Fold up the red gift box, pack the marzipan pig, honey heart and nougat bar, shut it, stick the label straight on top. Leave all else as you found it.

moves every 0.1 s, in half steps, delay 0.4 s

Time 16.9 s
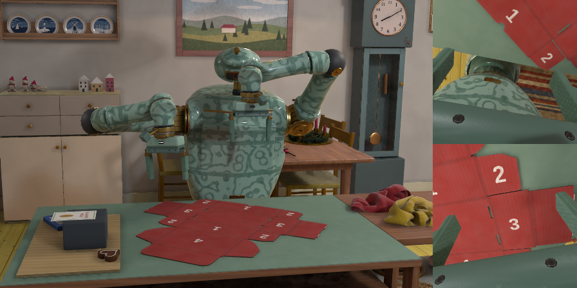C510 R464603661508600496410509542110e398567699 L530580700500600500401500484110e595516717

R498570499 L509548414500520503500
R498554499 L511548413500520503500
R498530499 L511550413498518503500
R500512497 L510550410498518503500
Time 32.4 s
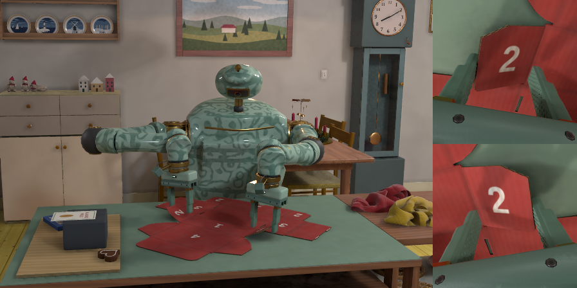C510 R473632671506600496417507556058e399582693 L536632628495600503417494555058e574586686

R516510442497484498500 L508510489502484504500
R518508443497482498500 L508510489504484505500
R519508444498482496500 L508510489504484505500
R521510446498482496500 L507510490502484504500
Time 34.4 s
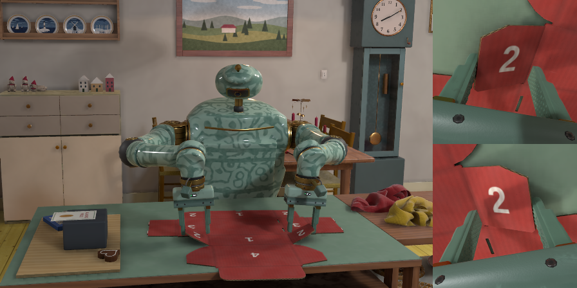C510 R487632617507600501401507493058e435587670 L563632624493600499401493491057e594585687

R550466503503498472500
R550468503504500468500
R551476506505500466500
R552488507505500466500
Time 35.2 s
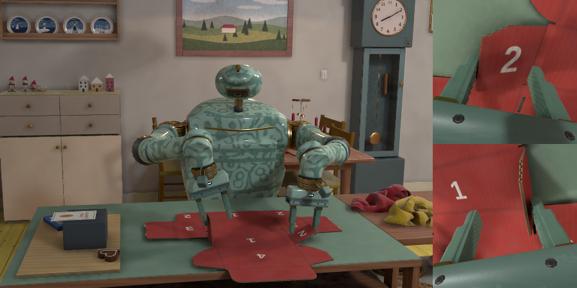C510 R503621614529595505406530485057e444585667 L564633624491600499402491484057e596586688

R527540500502500477500 L479470492500500503500
R517542498502500487500 L466460489499500512500
R508536499 L455458486496500522500
R504524498 L451466486496500529500e530492507
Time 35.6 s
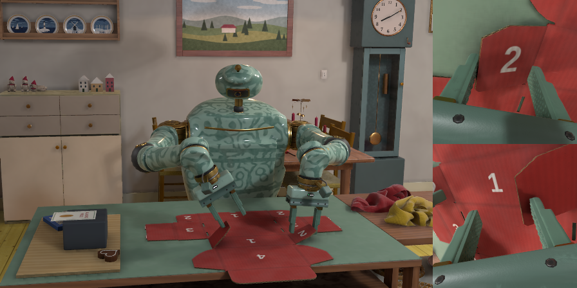C510 R513621615550586508415550487057e444591668 L564633624491600499402491484057e596585688

R500518497500500500500 L446476485496500532500e531502508
L445490484495500534500e535516506
L446500485495500534500
L454510485496500532500
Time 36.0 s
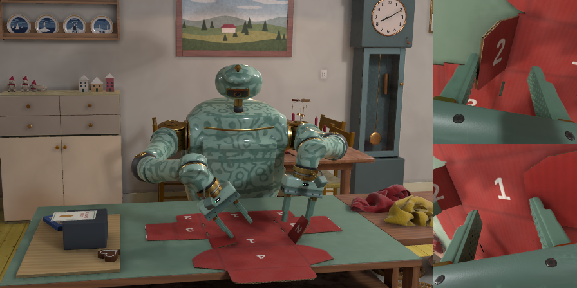C510 R518628616561579510422562488056e443598669 L557624623482598497403482484057e593582687

L458518486496500532500
L462530487496500529500
L470540487498500523500
L480542490499500512500
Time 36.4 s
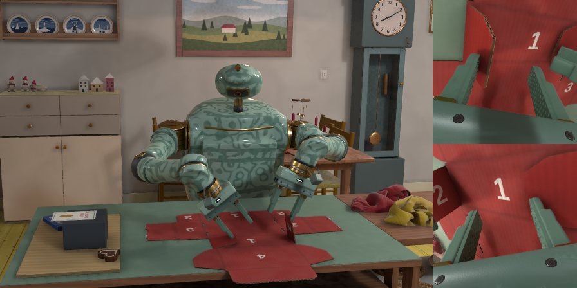C510 R518628617561579509422562487056e443598669 L546620621459591493410458486057e594584687

L489536492499500504500
L495524494
hold
hold
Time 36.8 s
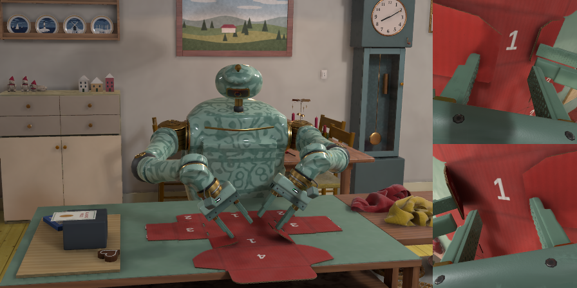C510 R518628617561579509422562487056e443598669 L538624620442581491420441487056e596593688

R486496495500500503500 L498490496504500495500
R472476494501498508500 L503468500503498490500
R459464492498498519500 L516460502503498480500
R456468492496500529500 L530468503504500471500
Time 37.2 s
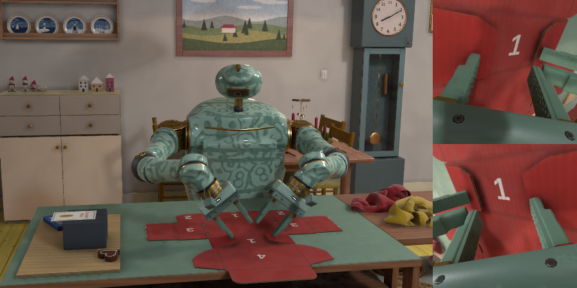C510 R518628617561579509422562487056e443598669 L537629620439579490422438488056e596596689

R456482489495500534500 L539484502508500466500
R452492487495500534500 L540494500508500466500
R448494486494500535500 L546494502506500465500
R443490490494500535500 L554490508506500465500
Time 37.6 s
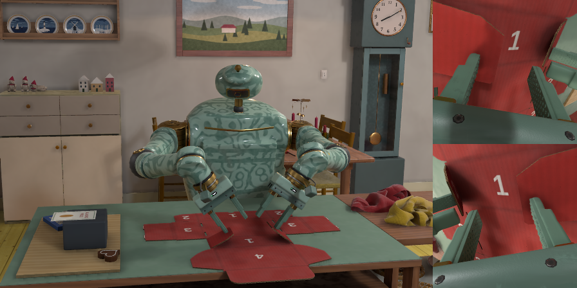C510 R513623616555583509418556486056e442594668 L538623620446584490417445486056e596590688

R430484503496500532500 L561486526506500469500
R421484518497500528500 L561486546505500474500
R430496550497500520500 L543494570503500480500
R447510580499500512500 L517508590504500488500
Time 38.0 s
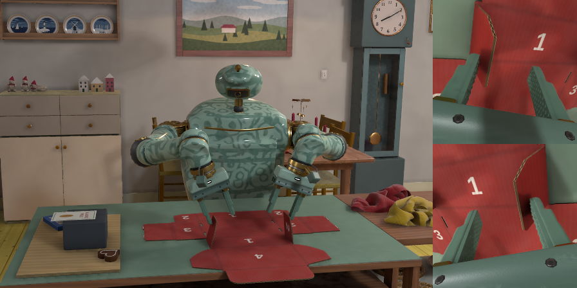C510 R503619614532595505407532484056e443585668 L548620622469595495406469484056e592581687

R460522593501500506500 L503520600
R466530595 L497530598502502497500
R472536594 L493536595
R475538596 L488536596
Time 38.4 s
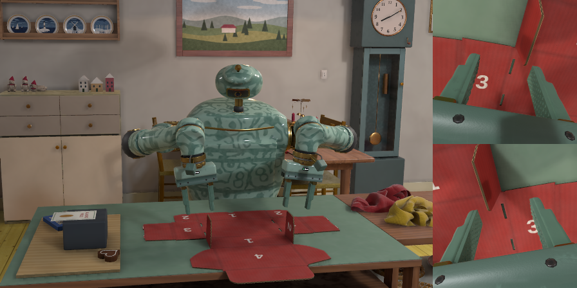C510 R488616620512599502402512484056e433580670 L560616633489599497402489483056e603576691

R475540596 L488536596503500502500
R476538592e458512533 L489536592
R482532577 L489532577
R485526556 L492524557
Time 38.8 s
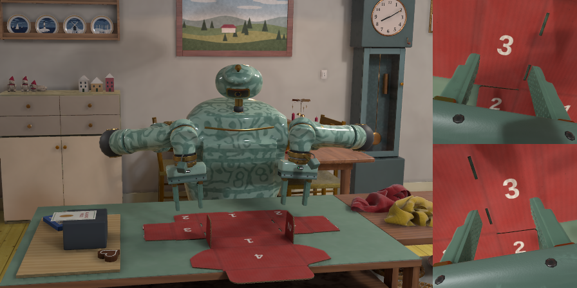C510 R480621641508600500402508484056e415581679 L561622654493600497402492484056e618576698

R492518531 L494514531
hold
hold
hold
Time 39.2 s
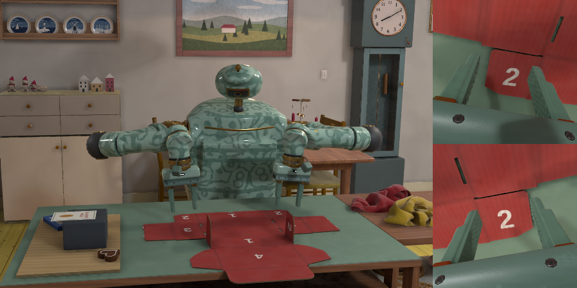C510 R476627658508600501402508484056e404585688 L559628672492600497402492484056e626578703

hold
hold
hold
L497502498
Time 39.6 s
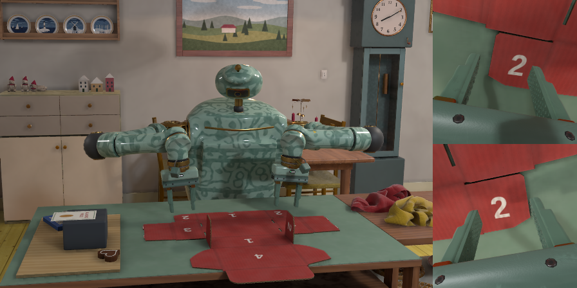C510 R475629664508600501402509484056e402585690 L558630678491600498402491484056e627578704

hold
L498502496
L498502496
hold
R498512499 L492510497
R497526498500498500500 L484526498
R497534498 L480534497
R500534500 L482532497
R504524501 L487522498500498500500
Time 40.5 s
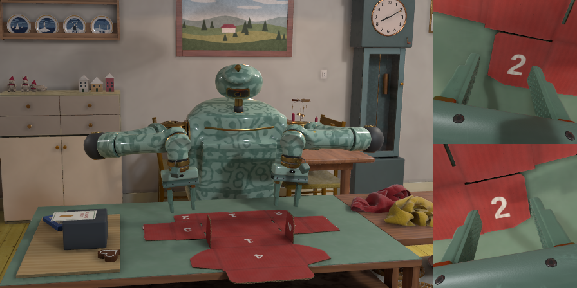C510 R475629664509600502402509484056e402585690 L558629678491600499402491484056e627578704

R508512499 L487512498
R511508498 L485508496
R516508499 L482508494
R517502500 L484504495
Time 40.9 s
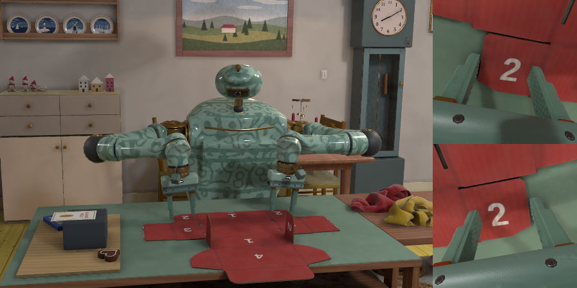C510 R475635665508600502402508483056e402588690 L555635678492600499402491484056e624582701

R514490501 L488494496
R510478500 L491480496
R506470499 L491468496
R508470499 L486468495
